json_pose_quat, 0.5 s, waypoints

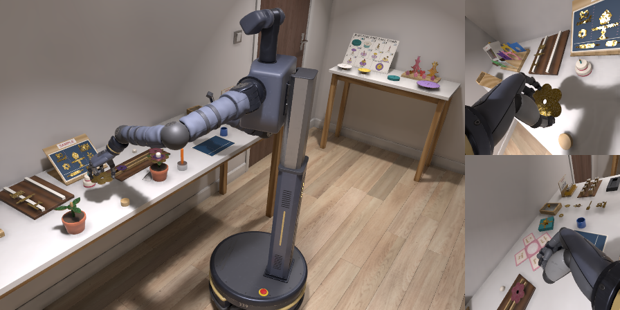R 423 -90 192, 87 10 -49, 4 -99 -13, 0, tips 21 44 81, 17 48 125, 7 44 75, -10 40 66, -22 39 59. L 586 451 124, 1 0 -100, -86 -50 -1, 45, tips 15 -6 125, 14 -88 125, 6 -44 63, -10 -42 56, -22 -42 51. Base. Camera -336 1563 1005, 27 -83 -49, -94 -34 4
{"right": {"position": [0.423, -0.090, 0.192], "rotation": [0.066, -0.863, 0.013, -0.500], "gripper": 0.000, "thumb": [0.021, 0.044, 0.081], "index": [0.017, 0.048, 0.125], "middle": [0.007, 0.044, 0.075], "ring": [-0.010, 0.040, 0.066], "little": [-0.022, 0.039, 0.059]}, "left": {"position": [0.586, 0.451, 0.124], "rotation": [0.003, -0.867, 0.498, -0.002], "gripper": 0.045, "thumb": [0.015, -0.006, 0.125], "index": [0.014, -0.088, 0.125], "middle": [0.006, -0.044, 0.063], "ring": [-0.010, -0.042, 0.056], "little": [-0.022, -0.042, 0.051]}, "base": [0.000, 0.000, 0.000]}

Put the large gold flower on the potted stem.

{"right": {"position": [0.423, -0.089, 0.191], "thumb": [0.022, 0.044, 0.081], "index": [0.016, 0.047, 0.125], "middle": [0.006, 0.044, 0.075], "ring": [-0.010, 0.040, 0.067]}, "left": {"position": [0.567, 0.593, 0.154], "rotation": [0.001, -0.895, 0.446, -0.003], "gripper": 0.031, "thumb": [0.016, -0.028, 0.123], "index": [0.016, -0.067, 0.124], "middle": [0.006, -0.044, 0.062], "ring": [-0.010, -0.041, 0.057], "little": [-0.021, -0.041, 0.051]}}
